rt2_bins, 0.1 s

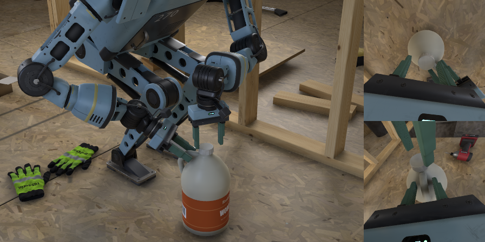R 364 -184 256, 74 38 -56, 46 -89 0, 40. L 417 -157 305, 1 1 -100, -52 -86 -1, 64. Camera 1279 -1221 1081, -60 66 -46, 74 67 -2

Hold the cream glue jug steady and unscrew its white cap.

0 128 128 128 128 128 128 255 128 128 128 128 128 128 107
